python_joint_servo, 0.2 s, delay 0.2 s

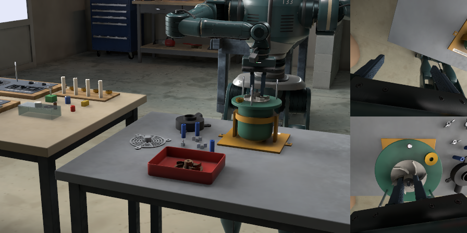R joints 85 19 -91 104 -95 89 80, 395 -15 181, 0 -1 -100, 9 -100 1, 22. L joints 18 111 -8 128 112 -86 33, 299 373 310, 0 0 -100, 0 -100 0, 110. Torso joints 427. Base. Camera 2080 114 599, -93 -23 -29, -24 97 0
right.servo_j([1.489, 0.329, -1.585, 1.813, -1.658, 1.557, 1.396])
right.gripper.move(0.022)
left.servo_j([0.310, 1.929, -0.134, 2.238, 1.955, -1.507, 0.577])
left.gripper.move(0.110)
torso.move(0.427)
base.move(0.000, 0.000, 0.000)

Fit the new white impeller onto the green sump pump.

right.servo_j([1.485, 0.335, -1.584, 1.817, -1.661, 1.549, 1.393])
right.gripper.move(0.044)
